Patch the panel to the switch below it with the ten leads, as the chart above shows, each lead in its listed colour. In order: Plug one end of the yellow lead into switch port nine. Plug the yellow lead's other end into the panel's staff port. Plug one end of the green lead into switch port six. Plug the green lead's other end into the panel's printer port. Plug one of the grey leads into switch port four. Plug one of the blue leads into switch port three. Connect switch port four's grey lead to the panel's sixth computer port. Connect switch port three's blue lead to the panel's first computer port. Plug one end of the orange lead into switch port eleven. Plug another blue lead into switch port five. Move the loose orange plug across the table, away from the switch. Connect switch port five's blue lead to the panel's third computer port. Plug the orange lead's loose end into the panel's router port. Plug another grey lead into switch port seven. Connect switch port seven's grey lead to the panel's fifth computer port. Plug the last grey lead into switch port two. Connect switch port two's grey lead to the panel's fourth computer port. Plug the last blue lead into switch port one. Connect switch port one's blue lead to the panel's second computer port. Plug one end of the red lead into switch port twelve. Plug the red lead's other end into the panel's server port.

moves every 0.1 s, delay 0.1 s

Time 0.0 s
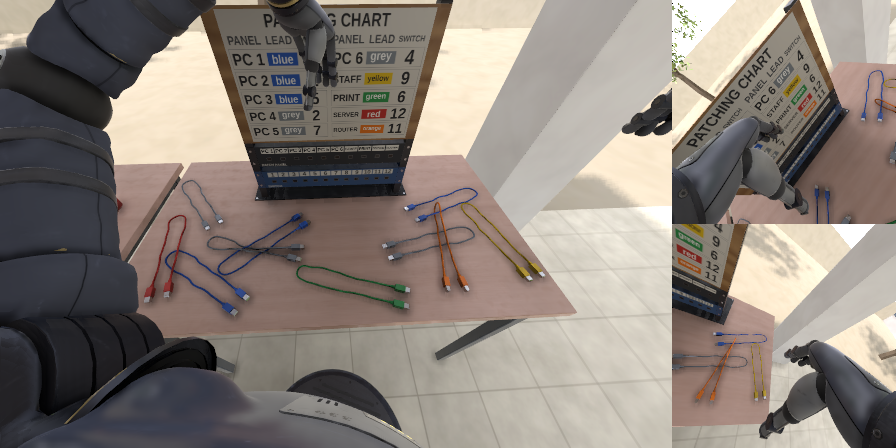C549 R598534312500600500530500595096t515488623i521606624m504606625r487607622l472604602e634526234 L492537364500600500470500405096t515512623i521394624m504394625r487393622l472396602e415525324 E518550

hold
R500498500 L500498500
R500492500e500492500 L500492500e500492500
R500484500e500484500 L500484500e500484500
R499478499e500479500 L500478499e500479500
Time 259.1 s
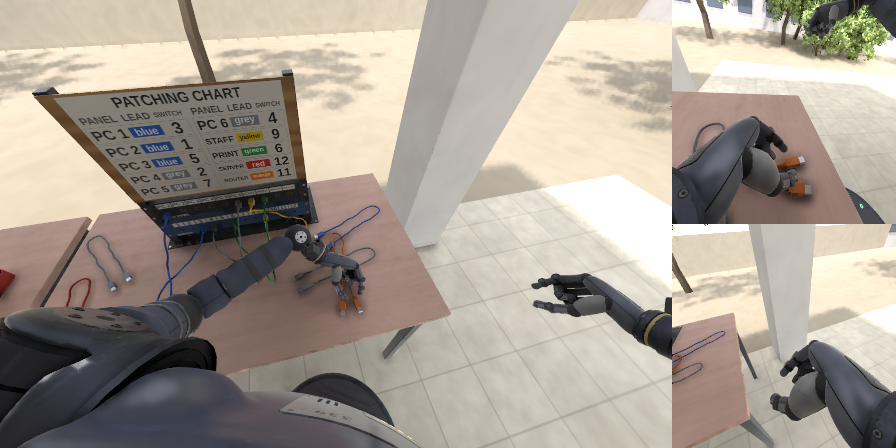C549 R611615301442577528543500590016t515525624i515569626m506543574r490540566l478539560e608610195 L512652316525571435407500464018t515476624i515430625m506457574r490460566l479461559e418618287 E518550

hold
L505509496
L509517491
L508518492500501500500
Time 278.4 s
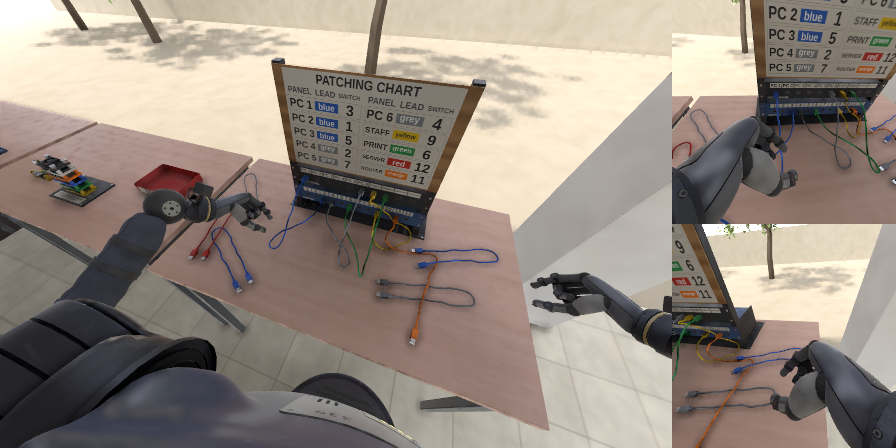C549 R611615302442577528543500590016t515525624i515569626m506543574r490540566l478539560e608610195 L451615350563577489484500401018t515476624i515431626m506456574r490459566l479461560e385601261 E518550

B500500583
R500500500 B500500582
B499500580
B499500578
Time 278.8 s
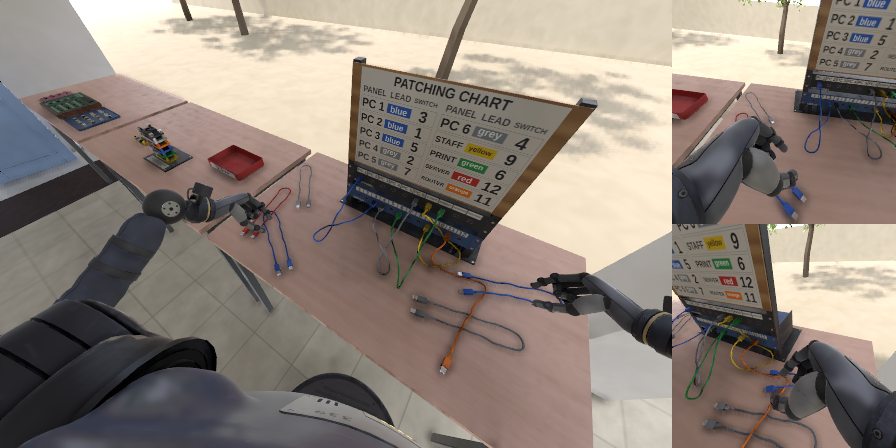C549 R611615302442577528543500590016t515525624i515569626m506543574r490540566l478539560e608610195 L451615350563577489484500401018t515476624i515431626m506456574r490459566l479461560e385601261 E518550

B500500575
B500500571
L501500501 B500500565
B500500560
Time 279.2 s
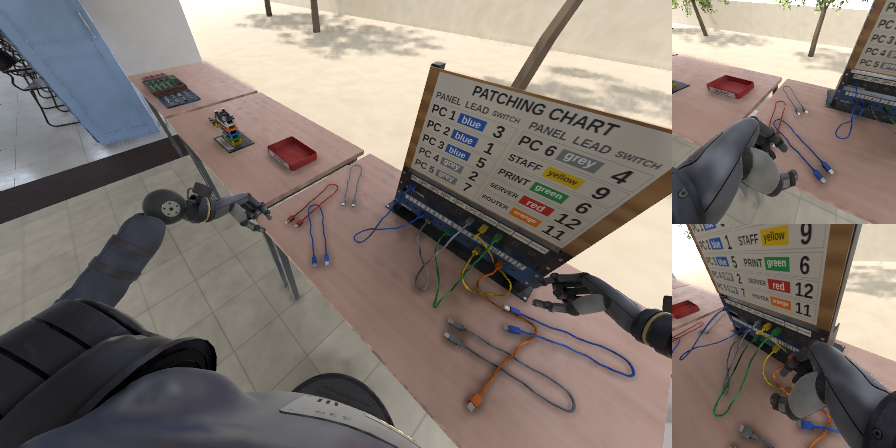C549 R611615302442577528543500590016t515525624i515569626m506543574r490540566l478539560e608610195 L451615350563577489484500401018t515476624i515431626m506456574r490459566l479461560e385601261 E518550

B500500555
R500500499 B500500550
B500500544
R501500499 L501500500 B500500537
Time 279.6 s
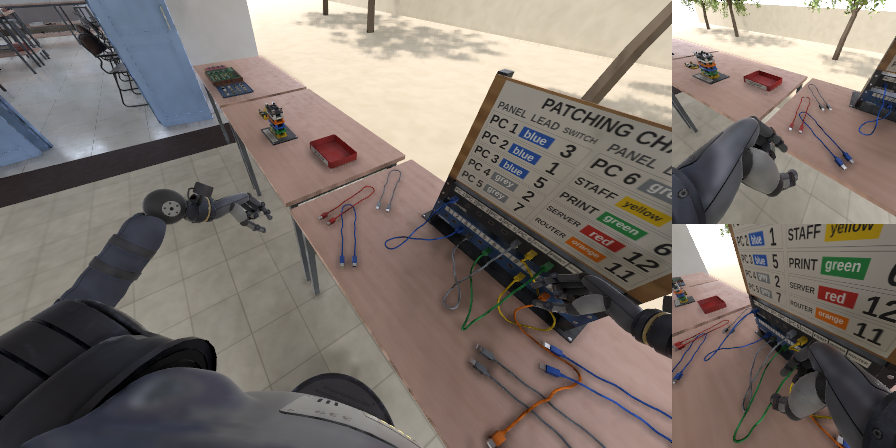C549 R611615302442577528543500590016t515525624i515569626m506543574r490540566l478539560e608610195 L451615350563577489484500401018t515476624i515431626m506456574r490459566l479461560e385601261 E518550

B500500529
B500500521
B500500514
R501500499 L501500500 B500500507
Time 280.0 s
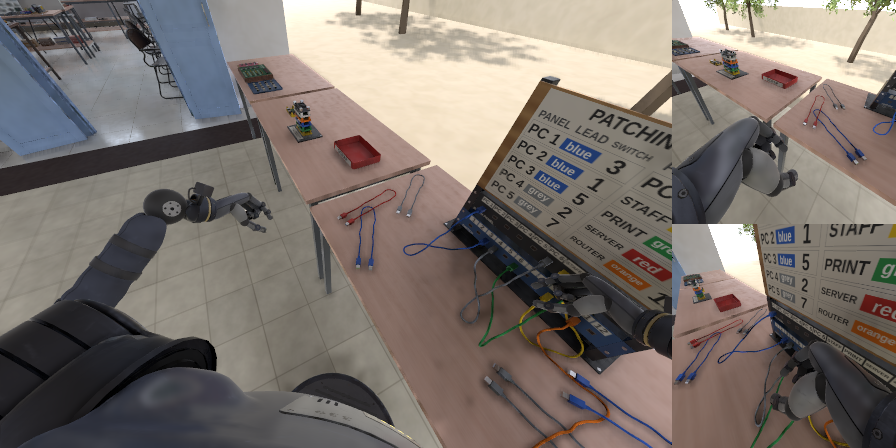C549 R611615301442577528543500590016t515525624i515569626m506543574r490540566l478539560e608610195 L451615350563577489484500401018t515476624i515431626m506456574r490459566l479461560e385601261 E518550

hold
L501500500
hold
hold
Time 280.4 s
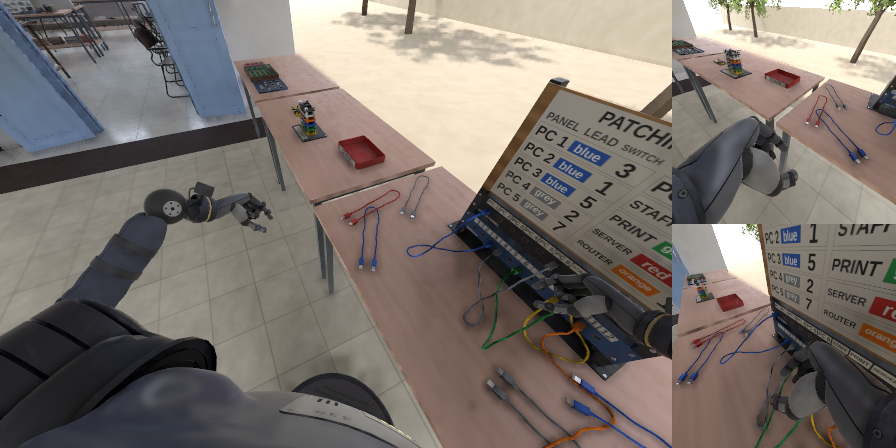C549 R611615301442577528543500590016t515525624i515569626m506543574r490540566l478539560e608610195 L451615350563577489484500401018t515476624i515431626m506456574r490459566l479461560e385601261 E518550

hold
E489499
E465495
E432491
E400486
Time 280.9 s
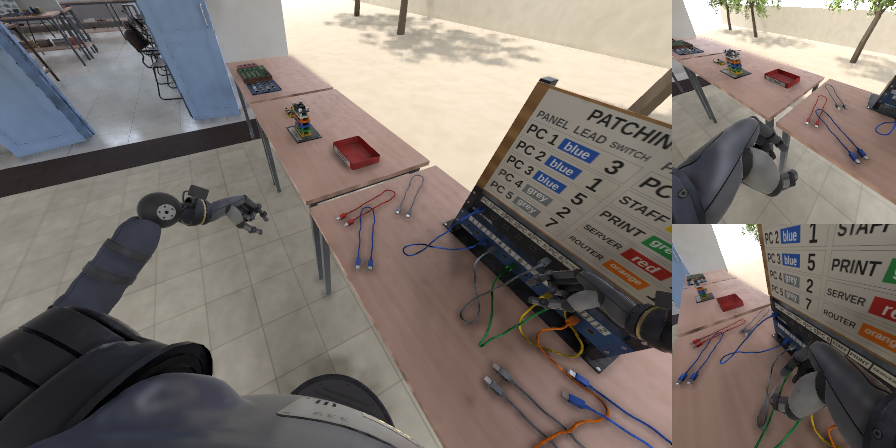C549 R608615306441577525539500592016t515525624i515569626m506543574r490540566l478539560e609610200 L446615348564577492488500401018t515476624i515431626m506456574r490459566l479461560e383601256 E516549

E376483
E363482
E365482
E380484
